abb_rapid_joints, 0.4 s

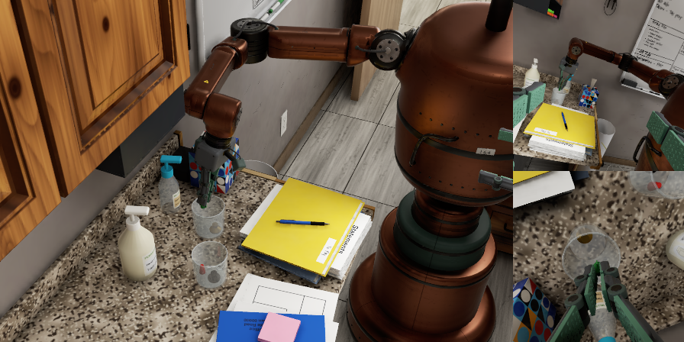R joints 32 87 -23 89 -103 88 -75, 533 -572 117, 9 -19 -98, 99 -8 11, 8. L joints 37 32 2 112 -64 79 -35, 442 63 397, -12 -99 -7, -99 11 8, 138. Torso joints 314. Camera 1582 31 1192, -71 -31 -63, -41 91 1
T_ROB_R: MoveAbsJ [32.2,87.1,-22.5,89.0,-102.9,88.1,-75.1], vmax, fine, tool0;
T_ROB_R: g_MoveTo 7.5;
T_ROB_L: MoveAbsJ [37.4,31.7,2.1,112.0,-63.7,79.3,-35.4], vmax, fine, tool0;
T_ROB_L: g_MoveTo 138.0;
Set_torso [314.4];

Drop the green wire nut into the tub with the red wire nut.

T_ROB_R: MoveAbsJ [24.9,89.4,-14.7,94.0,-101.6,79.1,-54.8], vmax, fine, tool0;
T_ROB_R: g_MoveTo 0.5;
T_ROB_L: MoveAbsJ [37.4,31.8,2.1,112.0,-63.7,79.3,-35.3], vmax, fine, tool0;
